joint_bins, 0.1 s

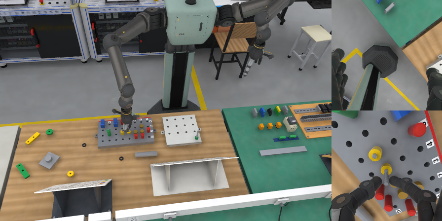R joints 98 48 -124 74 -63 13 -38, 585 -426 88, 0 0 -100, -91 42 0, 11, tips 0 -17 144, 23 98 133, 0 11 144, -23 99 132. L joints 153 58 -134 127 -84 30 -76, 405 328 354, 0 0 -100, 72 -69 0, 126, tips 0 76 145, 23 -74 147, 0 -74 147, -23 -74 147. Torso joints 784. Base. Camera 1535 -375 1379, -63 11 -77, 13 99 4

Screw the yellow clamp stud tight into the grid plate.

126 128 131 127 127 127 93 27 128 129 128 128 128 128 128 126 127 128 128 128 127 128 128 128 129 127 128 255 128 128 128 128 128 128 128 128 128 128 128 128 129 128 128 128
